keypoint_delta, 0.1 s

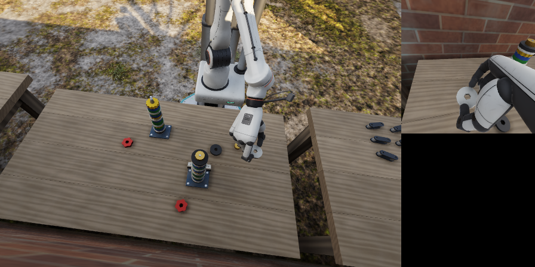R 249 694 311, 35 90 -26, -60 0 -80, 30, tips 23 31 158, 24 100 157, 9 64 89, -15 61 79, -31 60 72. Base. Camera 853, 3 87 49, 100 -4 0

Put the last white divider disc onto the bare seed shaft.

R457476513490501487508501512t501509497i501492497m500500500r500501500l501500500 B500500500
